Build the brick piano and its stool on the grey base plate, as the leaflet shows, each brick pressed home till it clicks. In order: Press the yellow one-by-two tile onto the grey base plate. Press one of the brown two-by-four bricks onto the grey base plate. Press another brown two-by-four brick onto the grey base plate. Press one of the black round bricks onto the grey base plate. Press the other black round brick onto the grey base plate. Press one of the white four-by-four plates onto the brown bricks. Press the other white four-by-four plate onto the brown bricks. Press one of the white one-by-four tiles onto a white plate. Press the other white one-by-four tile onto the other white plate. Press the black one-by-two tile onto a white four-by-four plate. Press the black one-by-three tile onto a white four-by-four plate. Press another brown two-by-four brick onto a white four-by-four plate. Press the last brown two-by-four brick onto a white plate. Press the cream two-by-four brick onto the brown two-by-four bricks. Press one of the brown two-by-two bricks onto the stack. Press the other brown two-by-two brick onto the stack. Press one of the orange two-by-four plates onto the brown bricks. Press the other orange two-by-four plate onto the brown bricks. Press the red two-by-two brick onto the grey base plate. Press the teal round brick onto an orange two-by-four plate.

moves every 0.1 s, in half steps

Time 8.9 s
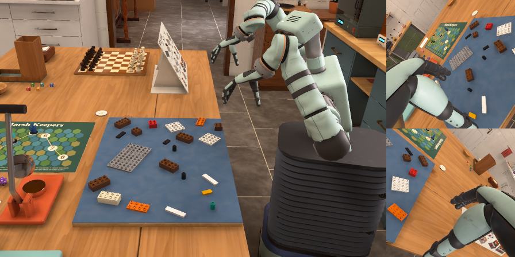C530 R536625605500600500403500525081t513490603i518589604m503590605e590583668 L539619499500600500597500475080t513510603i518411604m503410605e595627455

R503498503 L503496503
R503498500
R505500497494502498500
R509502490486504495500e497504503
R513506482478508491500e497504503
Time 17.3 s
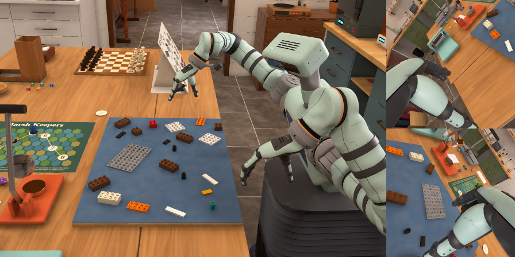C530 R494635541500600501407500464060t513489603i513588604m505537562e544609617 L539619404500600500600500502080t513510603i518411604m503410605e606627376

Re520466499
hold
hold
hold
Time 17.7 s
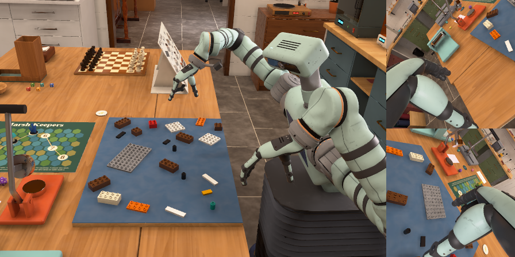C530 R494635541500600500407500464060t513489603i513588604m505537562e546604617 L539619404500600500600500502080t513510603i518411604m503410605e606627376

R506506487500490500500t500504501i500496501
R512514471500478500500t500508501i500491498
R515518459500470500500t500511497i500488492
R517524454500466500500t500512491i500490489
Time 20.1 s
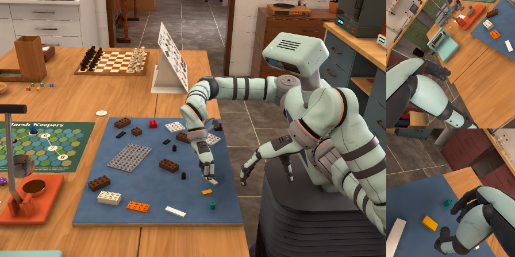C530 R513676478500600501533501405015t514520590i514559591m505537562e518639571 L539619404500600500600500502080t513510603i518411604m503410605e606627376

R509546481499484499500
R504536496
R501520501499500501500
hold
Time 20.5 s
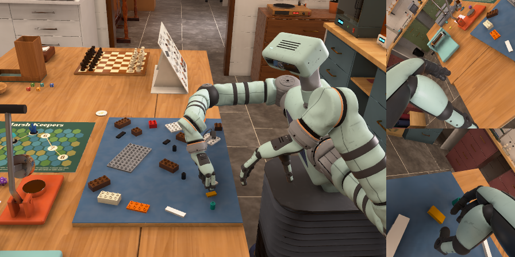C530 R513683476500600500537500407015t514520590i514559591m505537562e518645568 L539618404500600500600500502080t513510603i518411604m503410605e606627376

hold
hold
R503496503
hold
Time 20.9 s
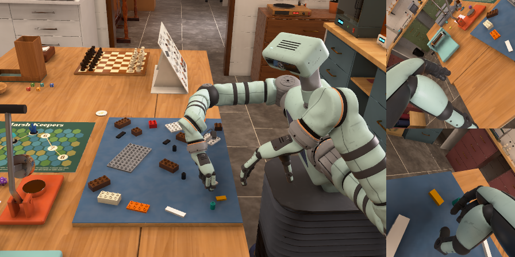C530 R514683476500600500537500407015t514520590i514559591m505537562e518645568 L539619404500600500600500502080t513510603i518411604m503410605e606627376

R501494501
R501480501
R507468498500502500500
R528468487500512500500
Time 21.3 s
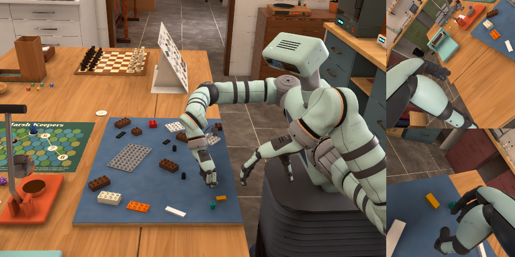C530 R515679476500600500535500406015t514520590i514559591m505537562e518643568 L539619404500600500600500502080t513510603i518411604m503410605e606627376

R547478475500520500500
R551498470499522501500
R542514473499518501500
R525524487500510500500
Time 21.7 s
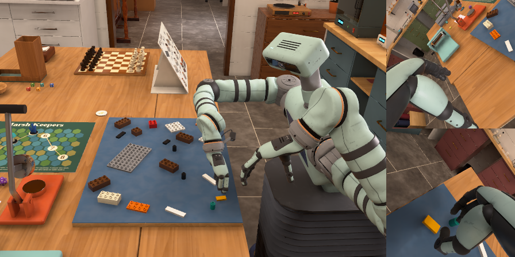C530 R524680469500600500521500402015t514520590i514559591m505537562e518639565 L539619404500600500600500502080t513510603i518411604m503410605e606627376

R510524498
R503514503
hold
hold
R501498501
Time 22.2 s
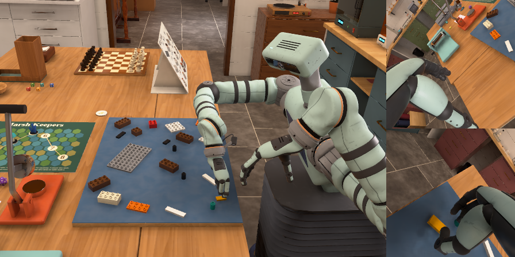C530 R524683469500600500520500402015t514520590i514559591m505537562e518641565 L539618404500600500600500502080t513510603i518411604m503410605e606627376

R501506501
R503516500
R503518500
R503518500
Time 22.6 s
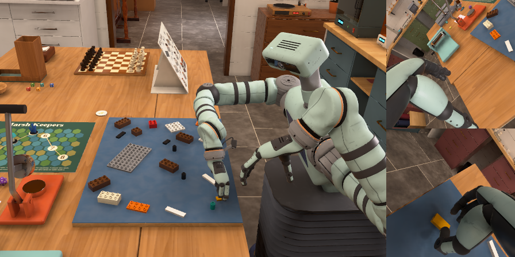C530 R524686469500600500520500402015t514520590i514559591m505537562e518644564 L539619404500600500600500502080t513510603i518411604m503410605e606627376

R503518503
R503516503500498500500
R501510501
R501506501
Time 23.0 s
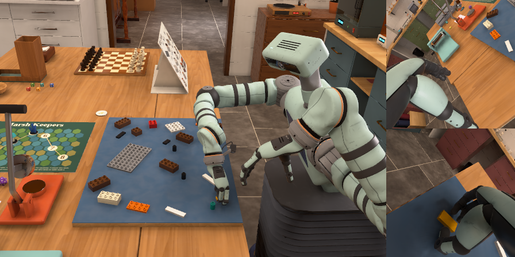C530 R525690469500600500521500402015t514520590i514559591m505537562e518646564 L539618404500600500600500502080t513510603i518411604m503410605e606627376

R501504501
hold
hold
Rt500502500i500498501
Rt501505500i501496501
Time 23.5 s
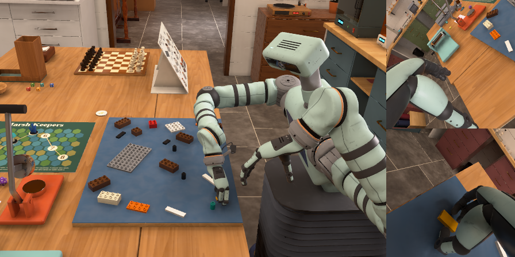C530 R525691469500600500521500402015t514520590i514558591m505537562e519647564 L539619404500600500600500502080t513510603i518411604m503410605e606627376

hold
R502502504i500496501
Ri500496501
Ri500496501
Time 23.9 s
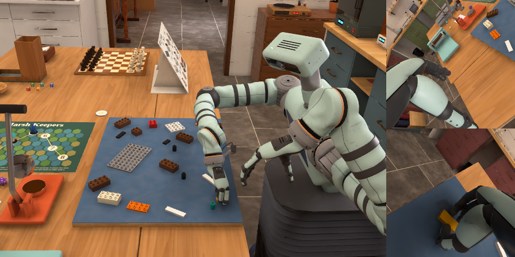C530 R525690469500600500521500402009t515525590i514557591m505537562e519647564 L539619404500600500600500502080t513510603i518411604m503410605e606627376

Rt500501500i501495500
Rt500502500
Rt500502500i501495500
Rt500503500
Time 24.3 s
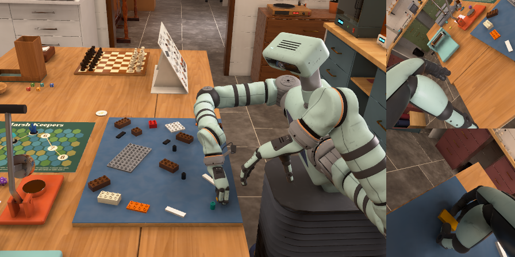C530 R525691469500600500521500402006t515526590i515553591m505537562e519647564 L539619404500600500600500502080t513510603i518411604m503410605e606627376

Ri500496501
Rt500499500i500499500
Rt500502498i500496498m500500498
Rt500505497i501493497m500500497
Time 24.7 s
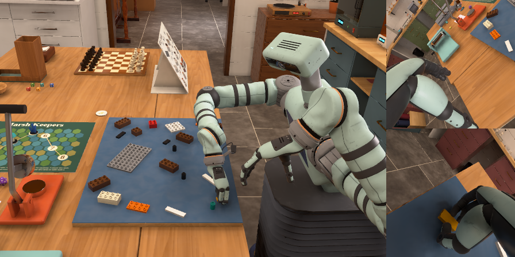C530 R525691469500600500521500402005t515527590i515552590m505537561e519647564 L539619404500600500600500502080t513510603i518411604m503410605e606627376

Rt501506497
Rt501507498i501493498m500500497
hold
Rm500500497
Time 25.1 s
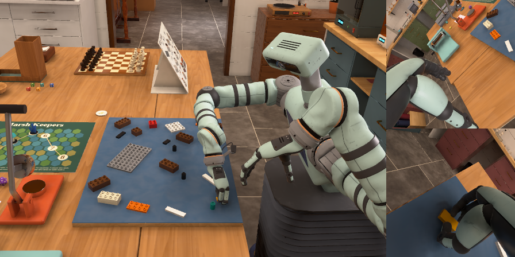C530 R525691469500600500521500402004t515528590i515552591m505537557e519647564 L539618404500600500600500502080t513510603i518411604m503410605e606627376

Ri501492497
R500498503m500500497
R500492503
R502478504
R502464504499502501500m500501498
